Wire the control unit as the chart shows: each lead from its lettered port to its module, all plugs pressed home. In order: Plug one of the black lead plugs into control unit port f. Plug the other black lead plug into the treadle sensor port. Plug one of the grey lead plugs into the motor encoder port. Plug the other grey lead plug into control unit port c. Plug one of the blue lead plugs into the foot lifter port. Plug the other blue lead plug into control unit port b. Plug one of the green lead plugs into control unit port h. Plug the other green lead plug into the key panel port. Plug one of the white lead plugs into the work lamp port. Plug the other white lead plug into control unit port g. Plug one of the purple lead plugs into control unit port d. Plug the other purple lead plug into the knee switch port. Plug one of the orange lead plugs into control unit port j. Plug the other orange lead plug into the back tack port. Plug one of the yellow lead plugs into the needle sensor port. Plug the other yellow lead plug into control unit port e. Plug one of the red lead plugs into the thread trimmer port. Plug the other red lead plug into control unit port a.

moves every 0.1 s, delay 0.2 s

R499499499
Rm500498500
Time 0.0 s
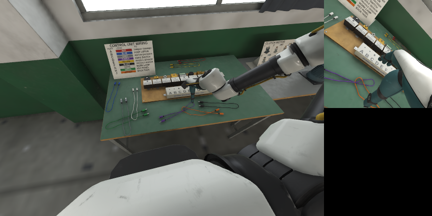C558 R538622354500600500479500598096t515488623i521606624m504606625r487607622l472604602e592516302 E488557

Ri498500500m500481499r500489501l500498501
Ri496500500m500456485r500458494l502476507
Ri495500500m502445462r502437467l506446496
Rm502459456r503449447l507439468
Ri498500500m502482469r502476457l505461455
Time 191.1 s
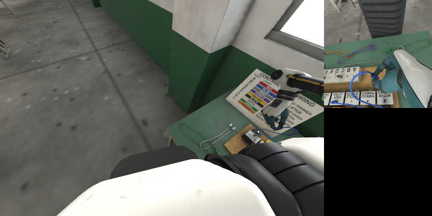C557 R638625296538568438407526472002t515535624i516559625m507545562r490543556l478542551e618547273 E488557

R500529454493499503500e500507499
R505530454496499503500e499504503
R512530456501498503500e500506498
R519530459505497503500e505516482
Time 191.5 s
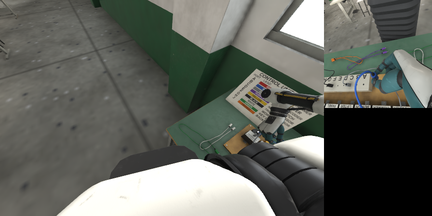C557 R638638279537562430407519468001t515536624i516559625m507545562r490543556l478542551e618550273 E488557

R524529463508497502500
R527530465508497501500
R526530470507496500500
R517530475505497500500
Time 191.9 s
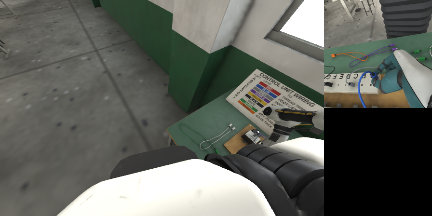C557 R647652263537567436408518466001t515536624i516559625m507545562r490543556l478542551e620557263 E488557

R506525483
R496519491499498499500
R491514497498499500500t502513496i502485494r500500499
R491509500498499500500t501508498i501489497
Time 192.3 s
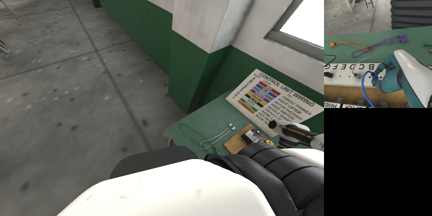C557 R653665254538571441409519464001t515536624i516559625m507545562r490543556l478542551e618574251 E488557

R494504500t501505499i501492498
Rm500500501r500500501l500499501
hold
Rt501507498
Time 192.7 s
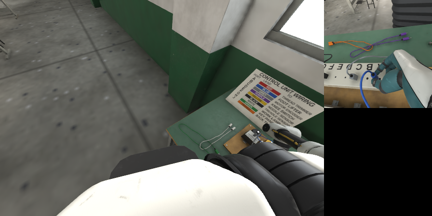C557 R651668254539570440409518463003t515535624i516559626m507545562r490543556l478542551e616580249 E488557

hold
hold
R498497501
R499496502
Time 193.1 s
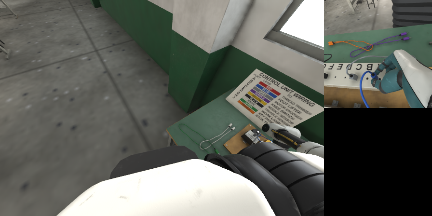C557 R651668254539570440409518463003t515535624i516559626m507545563r490543557l478541551e616580249 E488557

R499496502
hold
R498497501
hold
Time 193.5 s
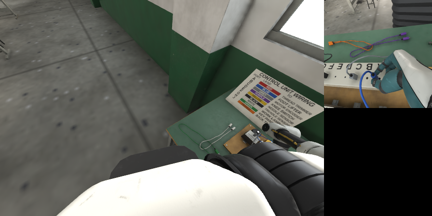C557 R651668255539570440409518463003t515535624i516559626m507545563r490543557l478541551e616580249 E488557

hold
R500498494499500499500
R503500489497500499500
R505501485496500499500
R504502485496500499500
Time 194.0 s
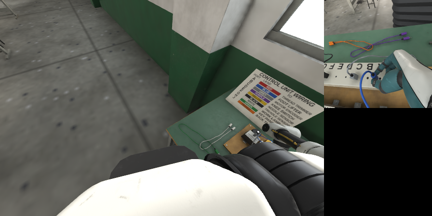C557 R652668252539568438409519462003t515535624i516559626m507545563r490543557l478541551e616581249 E488557

R504501487497500498500
R502502491498500499500
R501501494
R499501496499500500500
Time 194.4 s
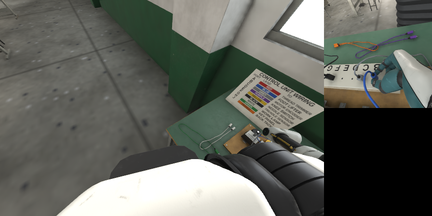C557 R655670247540565436409518462003t515535624i516559626m507545563r490543557l478541551e613586248 E488557

R499501499
R498501500
R498500500
R498499500
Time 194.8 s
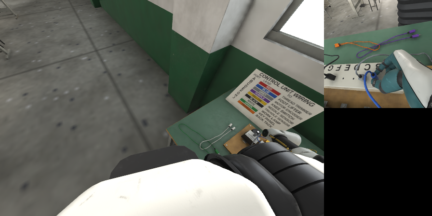C557 R655671247540565435409517462003t515535624i516559626m507545563r490543557l478541551e612589248 E488557

R498499500
R498499500
hold
hold
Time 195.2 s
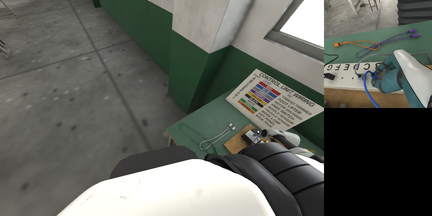C557 R655672246540565435409518462003t515535624i516559626m507545563r490543557l478541551e611590248 E488557

hold
R497498501
R497499501
hold
R498500500
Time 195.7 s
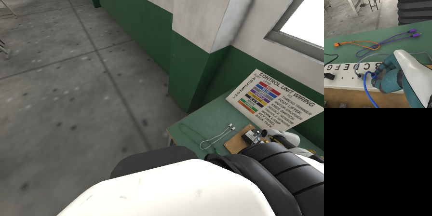C557 R655672247540565435409518462003t516535624i516559626m507545563r490543557l478541551e611590249 E488557

R498501500t501509497i501490496
R498502500t501511497i501488496r500500499
R498502500t501513496i501487495
R498503499t501515495i502486495m500500499
